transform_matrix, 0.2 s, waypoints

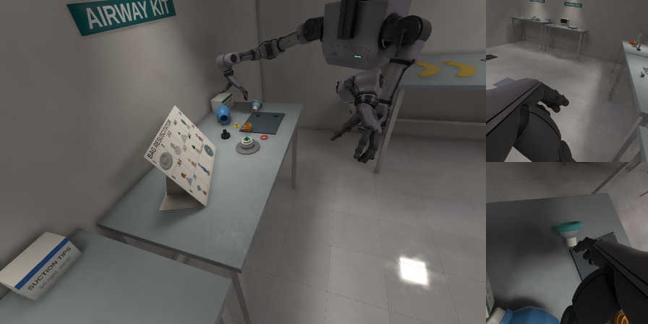R 387 -566 125, 42 -6 -90, -81 42 -41, 96, tips 15 -37 107, 29 132 105, 5 133 105, -19 133 101, -45 125 82. L 518 340 243, 64 -19 -74, -28 -96 0, 96, tips 15 12 123, 26 -105 124, 5 -106 125, -16 -106 122, -40 -102 103. Base. Camera 1063 666 654, -39 -70 -60, -82 56 -12
right matrix: -0.403 -0.811 0.424 0.387 -0.906 0.421 -0.056 -0.566 -0.133 -0.406 -0.904 0.125; gripper: 0.096; thumb: 0.015 -0.037 0.107; index: 0.029 0.132 0.105; middle: 0.005 0.133 0.105; ring: -0.019 0.133 0.101; little: -0.045 0.125 0.082
left matrix: 0.713 -0.278 0.644 0.518 -0.206 -0.961 -0.187 0.340 0.670 0.001 -0.742 0.243; gripper: 0.096; thumb: 0.015 0.012 0.123; index: 0.026 -0.105 0.124; middle: 0.005 -0.106 0.125; ring: -0.016 -0.106 0.122; little: -0.040 -0.102 0.103
base: 0.000 0.000 0.000

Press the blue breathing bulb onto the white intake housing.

right matrix: -0.403 -0.811 0.425 0.387 -0.906 0.421 -0.056 -0.566 -0.134 -0.407 -0.904 0.125; thumb: 0.015 -0.038 0.106; index: 0.029 0.133 0.105; middle: 0.005 0.134 0.105; ring: -0.019 0.133 0.102
left matrix: 0.714 -0.277 0.643 0.518 -0.206 -0.961 -0.186 0.341 0.670 0.000 -0.743 0.243
base: -0.011 -0.028 0.033
